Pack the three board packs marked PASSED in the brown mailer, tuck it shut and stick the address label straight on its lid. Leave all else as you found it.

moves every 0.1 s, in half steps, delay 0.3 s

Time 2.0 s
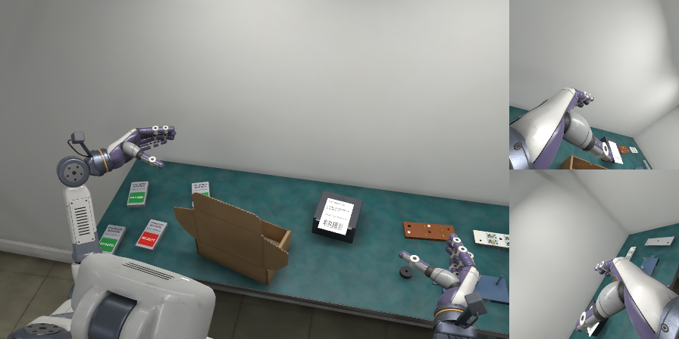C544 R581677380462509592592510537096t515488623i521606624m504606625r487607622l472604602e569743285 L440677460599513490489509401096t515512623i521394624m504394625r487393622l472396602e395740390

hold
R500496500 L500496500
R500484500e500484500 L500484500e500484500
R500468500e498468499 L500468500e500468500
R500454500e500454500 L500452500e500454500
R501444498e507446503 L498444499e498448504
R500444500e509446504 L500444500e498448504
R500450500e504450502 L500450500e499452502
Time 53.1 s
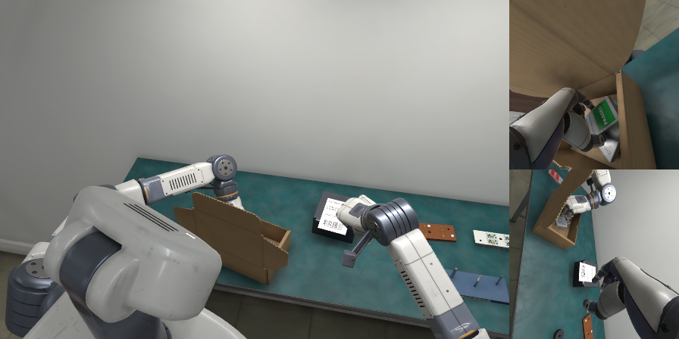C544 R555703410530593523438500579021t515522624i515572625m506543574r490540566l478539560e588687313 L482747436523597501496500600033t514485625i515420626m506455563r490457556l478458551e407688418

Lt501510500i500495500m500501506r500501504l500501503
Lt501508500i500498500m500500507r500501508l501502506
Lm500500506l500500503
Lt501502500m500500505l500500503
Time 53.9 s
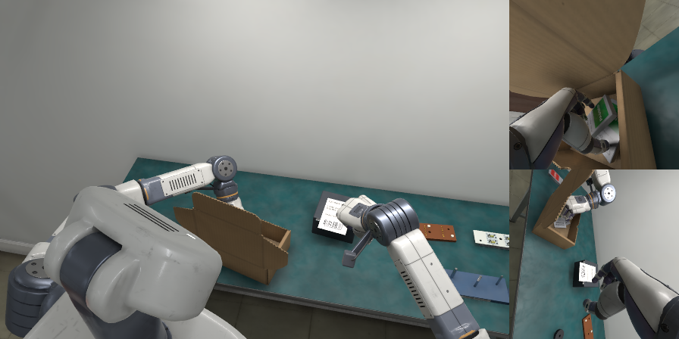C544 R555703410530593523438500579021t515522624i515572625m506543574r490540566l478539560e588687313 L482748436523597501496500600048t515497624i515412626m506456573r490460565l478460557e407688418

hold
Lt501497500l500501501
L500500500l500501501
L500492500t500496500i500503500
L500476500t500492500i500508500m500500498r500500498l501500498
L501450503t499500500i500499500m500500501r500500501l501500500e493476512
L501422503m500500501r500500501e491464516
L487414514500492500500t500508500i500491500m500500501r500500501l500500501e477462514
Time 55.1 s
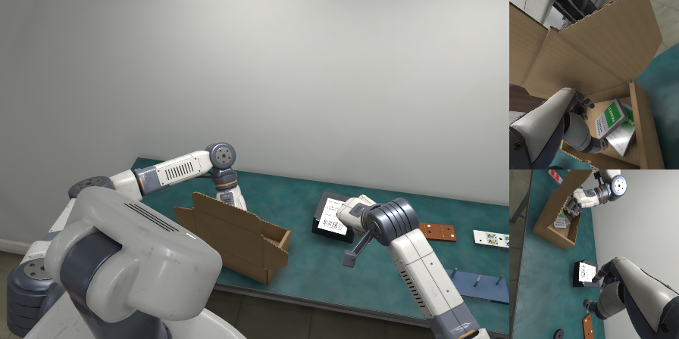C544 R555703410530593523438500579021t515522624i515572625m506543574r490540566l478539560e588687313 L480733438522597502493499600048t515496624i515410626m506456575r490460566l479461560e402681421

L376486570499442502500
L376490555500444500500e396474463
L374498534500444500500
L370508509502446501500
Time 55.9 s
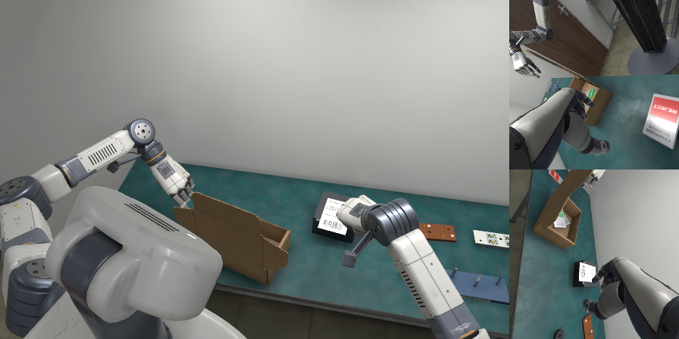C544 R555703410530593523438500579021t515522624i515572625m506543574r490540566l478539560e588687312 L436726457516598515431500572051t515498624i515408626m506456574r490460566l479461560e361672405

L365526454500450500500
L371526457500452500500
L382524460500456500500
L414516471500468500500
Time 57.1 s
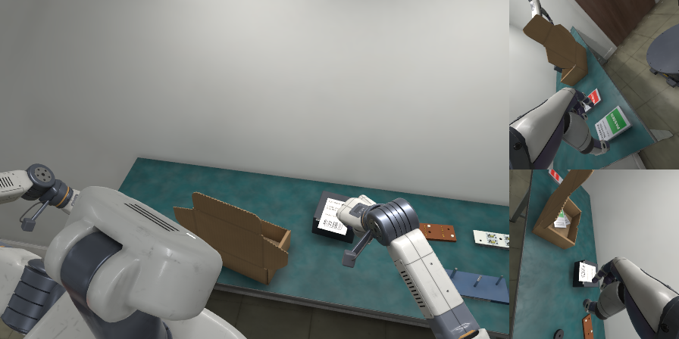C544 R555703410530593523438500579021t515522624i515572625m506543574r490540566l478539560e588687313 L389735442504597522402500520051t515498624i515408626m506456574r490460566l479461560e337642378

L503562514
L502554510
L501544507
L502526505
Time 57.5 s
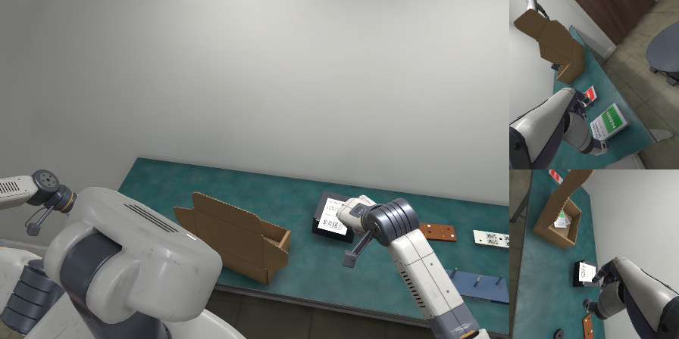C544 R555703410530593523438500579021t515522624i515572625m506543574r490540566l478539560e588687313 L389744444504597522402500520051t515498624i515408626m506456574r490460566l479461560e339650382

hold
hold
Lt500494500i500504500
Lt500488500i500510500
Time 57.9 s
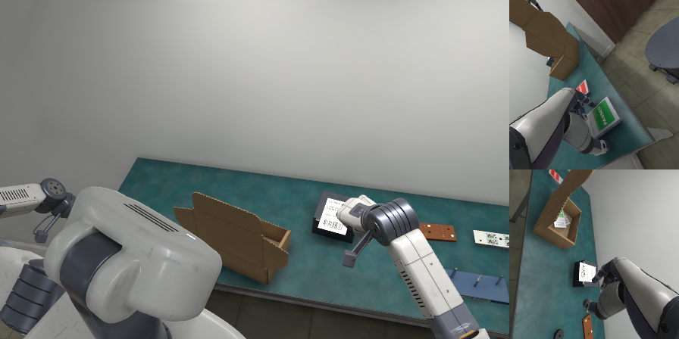C544 R555703410530593523438500579021t515522624i515572625m506543574r490540566l478539560e588687313 L390752445504597522402500520051t515498624i515408626m506456574r490460566l479461560e340654384

Lt500488500
Lt500489500i500510500
Lt500497500i500510500
Lt500503500i500505500
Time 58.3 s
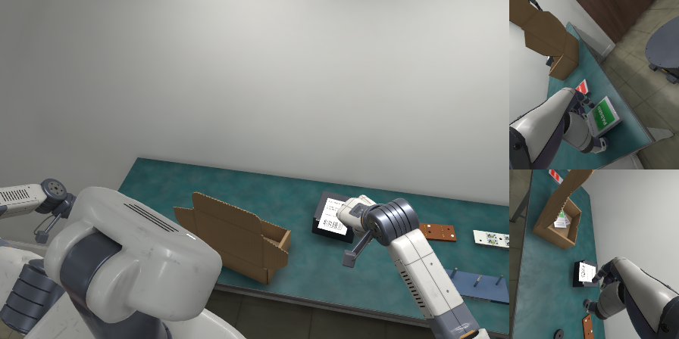C544 R555703410530593523438500579021t515522624i515572625m506543574r490540566l478539560e588687313 L390752445504597522402500520038t515489625i515415626m506456574r490460566l479461560e340654384

Lt500495499i501505499m500500499r500500499l500500499
Lt501485498i502511498m500500497r500500497l500500498
Lt501478496i502516497l501500497
Lt501480497m500500497r500500497
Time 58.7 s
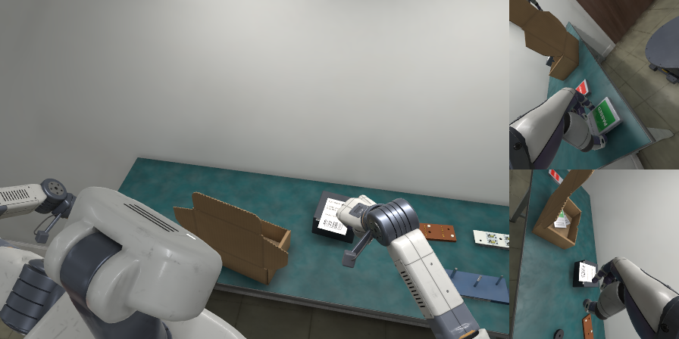C544 R555703410530593523438500579021t515522624i515572625m506543574r490540566l478539560e588687313 L390752445504597522402500520035t515488624i515420626m506456574r490460566l479461559e340654384

Lt501478496i501521496m500500497r500500497l501499497
Li502521497m500500497r500500497
Lm500500497r500500497l500500498
Lm500500497r500500497l500500498
L500488500
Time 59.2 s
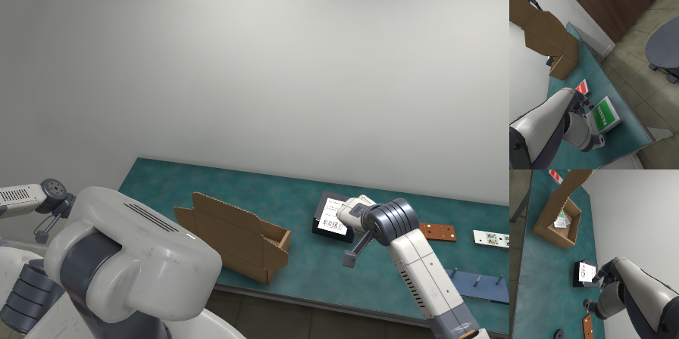C544 R555703410530593523438500579021t515522624i515572625m506543574r490540566l478539560e588687313 L390752445504597522402500520031t515484624i514420625m506456570r490460562l479460556e340654384

L502464501m500500497r500499497l500499498
L511428500500508500500
L525394502500518500500t502479496m500500497
L549388508500528500500m500499498r499499499l500499499
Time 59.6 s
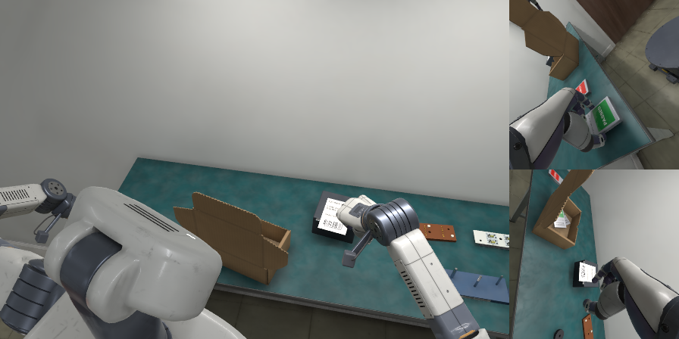C544 R555703410530593523438500579021t515522624i515572625m506543574r490540566l478539560e588687313 L390751445504597522402500520031t515484624i515420625m506456566r491460559l479460553e340653384

L574410519500534500500
L601442533498540499500
L620468546498544499500r500498499e558592582
L632480553498548499500
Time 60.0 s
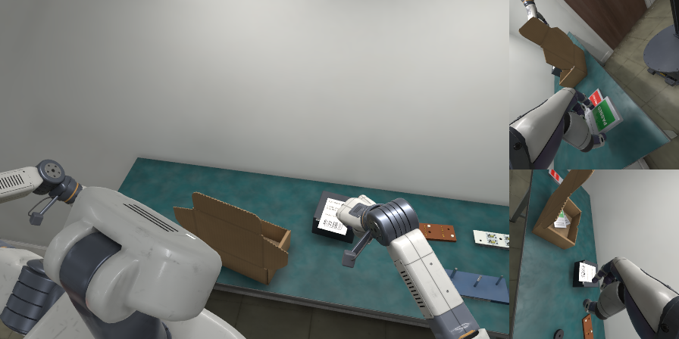C544 R555703410530593523438500579021t515522624i515572625m506543574r490540566l478539560e588687313 L396732446507597522405500532032t515484624i516420625m506456563r490459557l479459552e339650383

L635482555500548500500
L636482553500548500500
L636482553502546501500
L637484547502546501500
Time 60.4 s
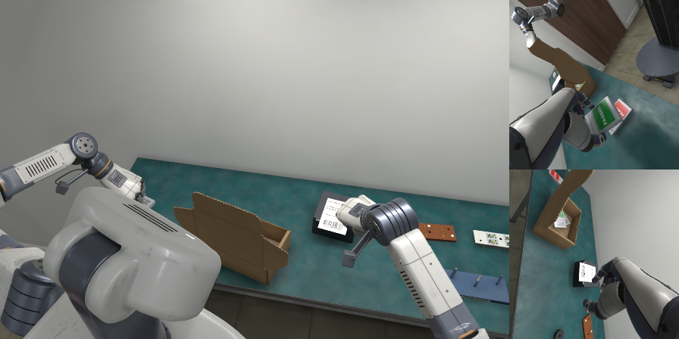C544 R555703410530593523438500579021t515522624i515572625m506543574r490540566l478539560e588687313 L419725455514597518419500559032t515484624i515420625m506455563r490457556l478459551e354668400

L633488534500546500500
L624494506500546500500e631502555
L612502473500546500500e601500533
L598508436502542501500e563508515
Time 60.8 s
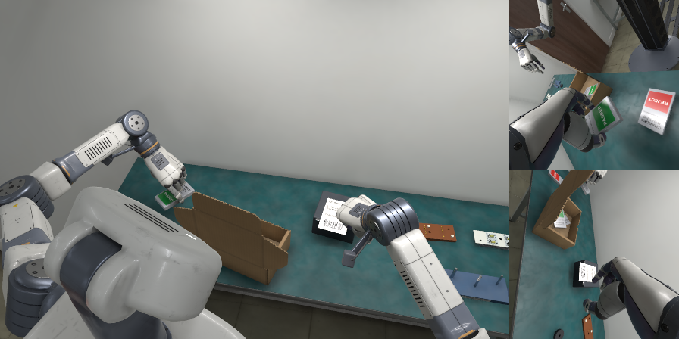C544 R555703410530593523438500579021t515522624i515572625m506543574r490540566l478539560e588687313 L446722464519597513442500581032t515484624i515420625m506455563r490457556l478459551e382675417

L585514406502540501500e538520503
L576518391500538500500e525524498
L568520394500534500500e525522498
L551514422498526499500
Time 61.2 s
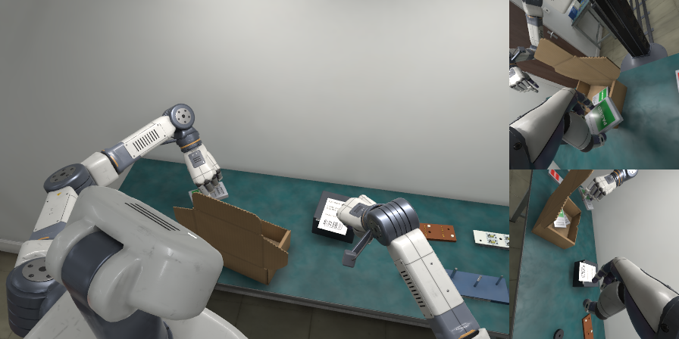C544 R555703410530593523438500579021t515522624i515572625m506543574r490540566l478539560e588687313 L467722457521597507468500595032t515484624i515420625m506455563r490457556l478459551e397677421

L527508459
hold
hold
Lt503479496
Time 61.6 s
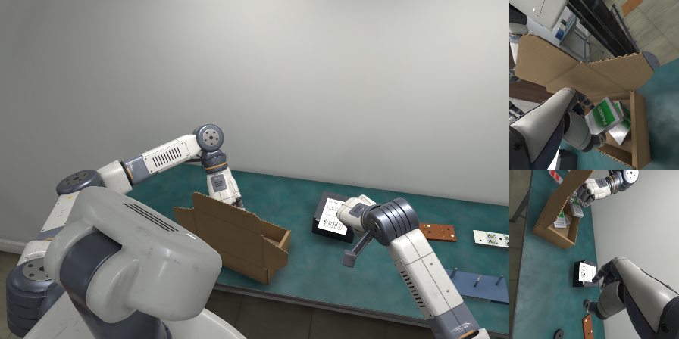C544 R555703410530593523438500579021t515522624i515572625m506543574r490540566l478539560e588687313 L479725439522598503489500599032t515484624i515420625m506455563r490457556l478459551e401680421

L500504500
L504524500
L506550501
L506568501
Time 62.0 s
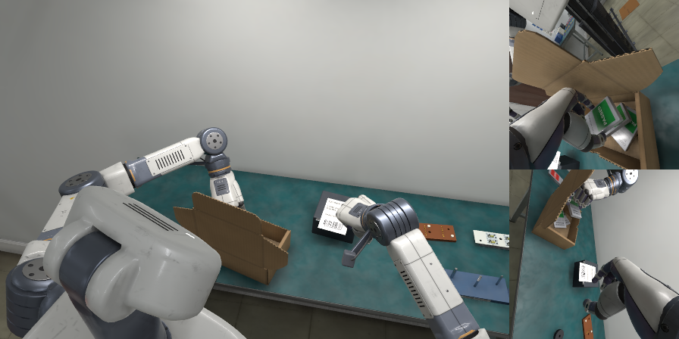C544 R555703410530593523438500579021t515522624i515572625m506543574r490540566l478539560e588687312 L479726439522597502489500599032t516484624i515420625m506455563r490457556l478459551e401680421

L504568502
L502554501
R500500500 L500536500
L500524500
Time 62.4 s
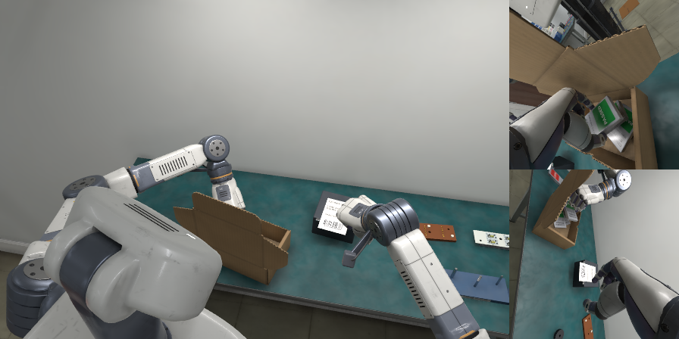C544 R555703410530593523438500579021t515522624i515572625m506543574r490540566l478539560e588687312 L480735439522597502489501599032t516484624i515420625m506455563r490457556l478459551e403685420

L500518500t501484498i501516498
L500512500t500495500i500505500
Lt500501500i500499500
Lt500503500i500497500
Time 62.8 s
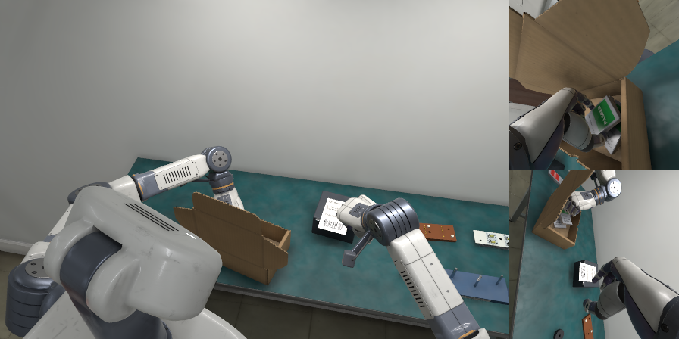C544 R555703410530593523438500579021t515522624i515572625m506543574r490540566l478539560e588687313 L480742439522597502489500599032t516484624i515420625m506455563r490457556l478459551e404687419

Lt500505500i500495500
Lt499509500i500492500m500501505r500502504l500501502
L500500500t499507500i500495500m500502507r500501503l500502505
Lt499504500i500498500m500502508r500502507l500501504
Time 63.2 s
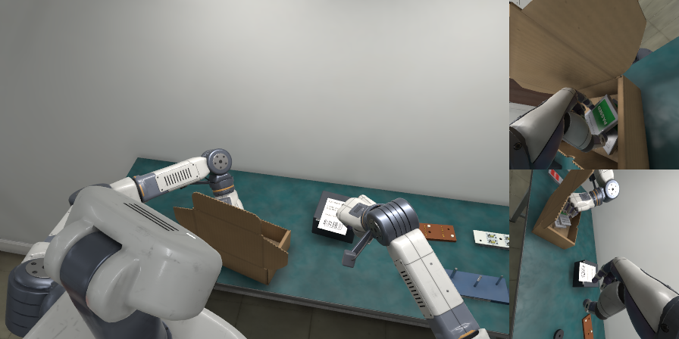C544 R555703410530593523438500579021t515522624i515572625m506543574r490540566l478539560e588687313 L480743439522597502489500599036t516487624i515418626m506455563r490457556l478459551e404687418

Li500501500m500500506r500500504
Lm500499504r500500504l501500502
Lt500499500r500500502l500500502
Lr500500502
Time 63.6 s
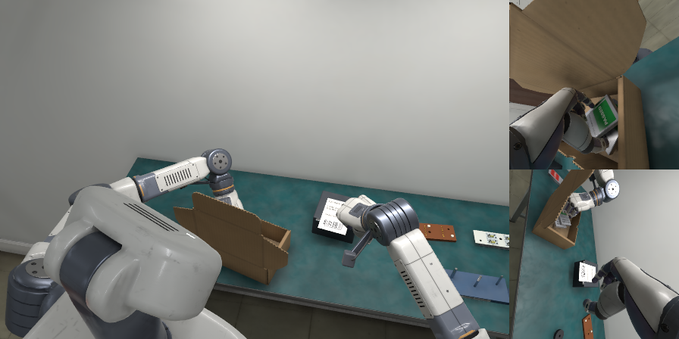C544 R555703410530593523438500579021t515522624i515572625m506543574r490540566l478539560e588687313 L480743439522597502489500599045t515494624i515412626m506457571r490459561l478460555e404687418

Lm500500501l500500502
Lr500500502
R504494495498504504500t500503500i500497500 L500492500r500501501
R508482486497512507500t501512498i502488498m500500498r500500498l501501498 L500478500r500501501
R515468476493520510500t500504500i500496500m500501500r499500500l501500500 L496450500500496500500t500489500i500511500l501501501e483474510
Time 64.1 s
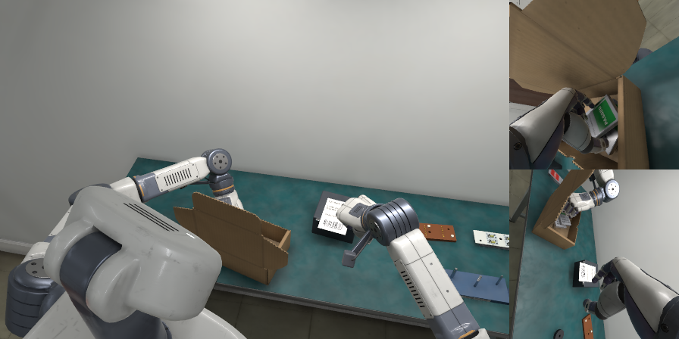C544 R555703410530593523438500579021t515522624i515572625m506543574r490540566l478539560e588687313 L480743439522597502489500599044t515494624i515412626m506456574r490459565l478460558e404687418

R520458469492524514500t501514497i502486497m500500498r500500498l500501498 L489418500497488501500e469466511
R521456468491526516500t500501500i500499500m500500501r500500501l500500501 L481404498495476502500t500489500i500510500
R515458470491526516500t499496501i499504501m500500501 L479416498490462502500t500491500i500511500
R508464473491526516500 L477432499488452502500t500491500i500506500
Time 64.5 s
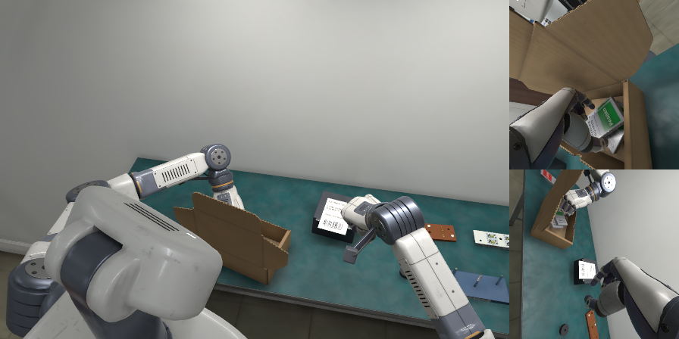C544 R557698406526595517447499585009t516530623i516564625m506544573r490540565l479539559e590685311 L479735439522598503486501599033t515486624i515421626m506456574r490460566l479461559e401683420

R501470477491526516500 L474440500486444503500t500497500i500506500
R494476480494528515500 L472438499484440502500t500497500
R487480484494528513500 L473436497484438502500i500505499
R480484487496528514500 L473436497484438502500t501492499i501510498m500500498r500500498l500499498e428470480
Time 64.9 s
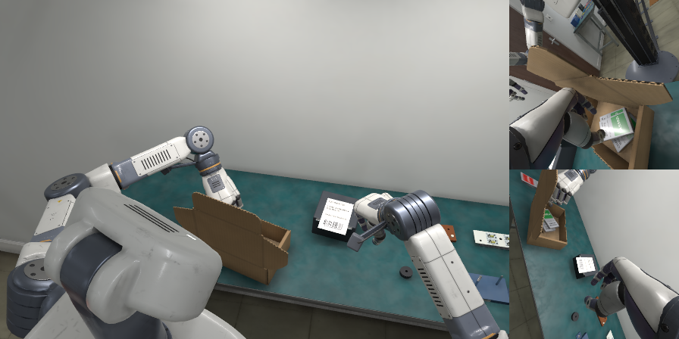C544 R559691400517598508463499593014t515526624i515568626m506544574r490540566l479539560e591682310 L475720439520598502457507590019t515477625i515429626m506456574r490460566l479461560e390680419

R474490491495528515500 L474442500484438502500t500498500i500501500m500500501r499500500l500499500
R467494495495528515500 L474446500484438502500m500500501r500500501l500500501
R462498497496528514500 L474452500484438502500m500500501r500500501
R458502497499528513500 L472458499484438502500i499498500
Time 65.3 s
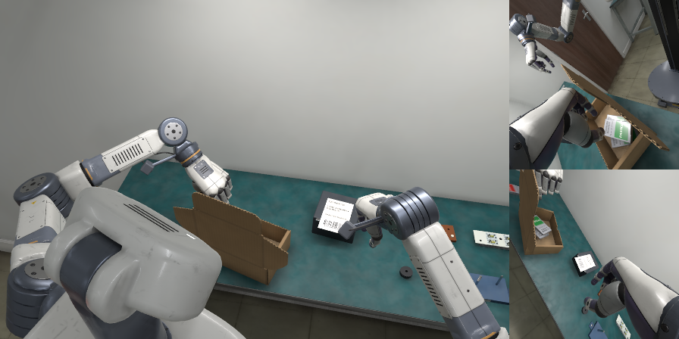C544 R555687397509600502482499598015t515526624i515568626m506544574r490540566l479539560e591682311 L469708438518598500424514564011t516472624i516437625m506456573r490460565l479460558e377675415

R452504499499530513500 L472466499483438504500
R447508501501530513500 L472472499485438504500
R440512507501530513500 L472478499486438503500
R441518509501526513500 L472486499484438502500
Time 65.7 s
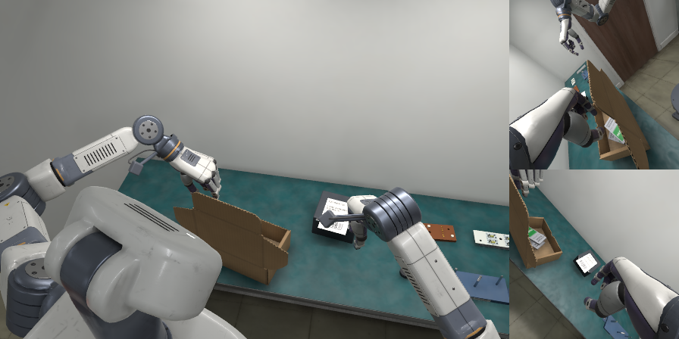C544 R547688396500600500501500600015t515526624i515568626m506544574r490540566l479539560e589684316 L464699438517598496405517526015t515474625i515432625m506456574r490460566l479461560e365669409

R441518509502524512500 L472490499484438502500
R443520510502522510500 L472498499484438502500
R445520511502520510500 L472504499486438503500
R442522512502518510500 L472508499486436503500
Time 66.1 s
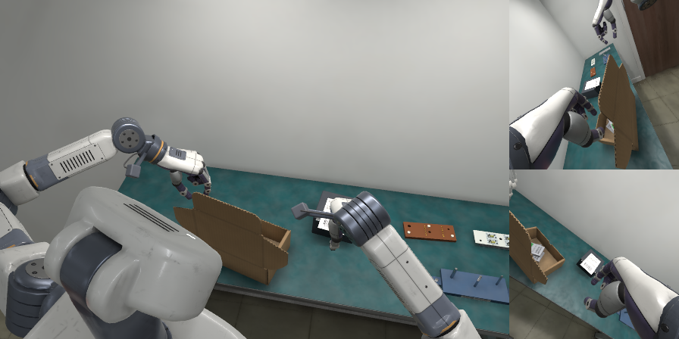C544 R535690398491600502519500598015t515526624i515568626m506544574r490540566l479539560e584688323 L459696438517598493403516483015t515474625i515432625m506456574r490460566l479461560e355664402

R442522514502518510500 L473510497485438504500
R439526515504520511500 L473514497483438504500
R439526515505520509500 L472514499484438502500
R440524513503518508500 L472514499486440503500
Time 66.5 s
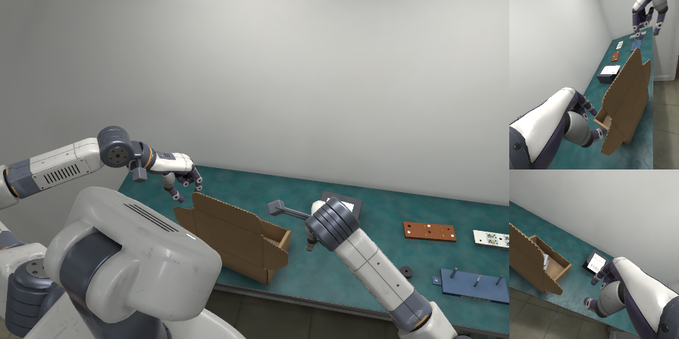C544 R524694400485599505532500595015t515526624i515568626m506544574r490540566l479539560e577693330 L453697437518598491418510444015t515474625i515432625m506456574r490460566l479461560e349659396

R444520513503516508500 L477510499488446503500
R461516509501512507500 L483508499490460502500
R481510505 L493504501496478500500
hold
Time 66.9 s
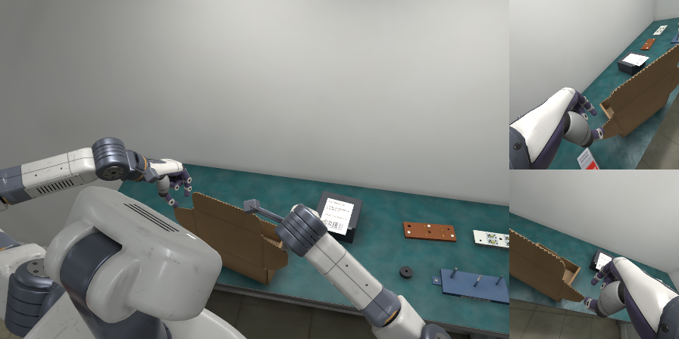C544 R512699403480597510543500590015t515526624i515568626m506544574r490540566l479539560e569698337 L448700437521597489446502416015t515474625i515432625m506456574r490460566l479461560e346658393

hold
hold
R500520500t501501500i500498500 L498520499t500499500i500502500
R500540500t501506499i501493499m500500499l500500499 L498540499t500493499i501506499m500500499r500500499l500500499
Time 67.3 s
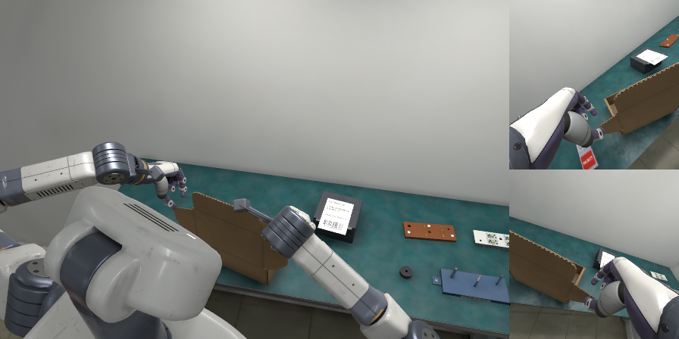C544 R510700404478597511546500589015t515526624i515568626m506544574r490540566l479539560e567699338 L447700437522597489454501411015t515474625i515432625m506456574r490460566l479461560e346658393

R500556500t500504500i499497500m500500501l501500500 L499556497t500497500i500503500m500501500r499500500
R500552500t500506499i500494498m500500499r500500499l500500499 L501552498t500493498i501506498m500500499r500500499
R500536500t500502500i500497500m500500501r500500501l500500501 L500536500t500497500i500503500m500500501r500500501
Rt500502500i500496500 L499514502500500500500
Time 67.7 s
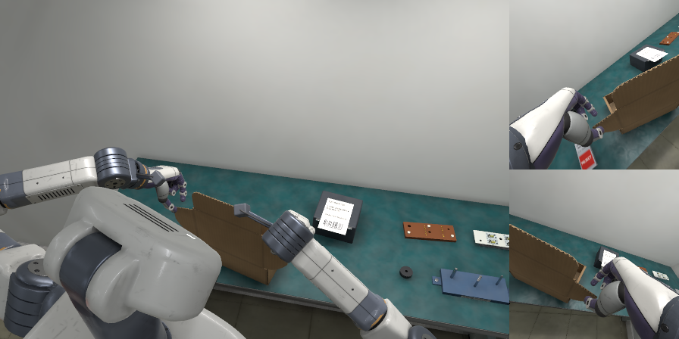C544 R510706404478597511546500589009t515529624i516563625m506544574r490540566l479539559e567702335 L447706437522597489454500411009t515470624i516436625m506457574r490460566l479461559e346659393

Rt500501501i500499501r500500501
Rt500502501i500497501 Lt500497501i500503501
Rt500503500i501496500
Rt500505500i501495500 Lt499496500i500504500
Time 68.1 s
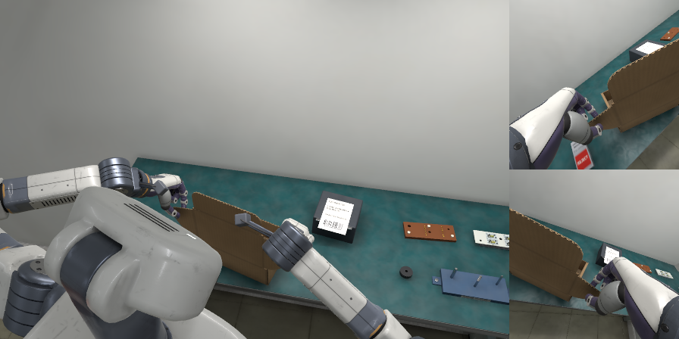C544 R510711404478597511546500589005t515532624i516560625m506544575r490540566l478539560e567704332 L447711437522597489454500411004t516467624i516439625m506457575r490460566l478461559e346659393

Rt500505500i501494500 Lt500494500i501506500
Ri500495500 Lt500494500i501506500
Rt499504500i500495499 Lt500495500i501506500
R500500500500498500500t500505500i500499499 L500500500500502500500t500495498i501506498m500500499r500500499
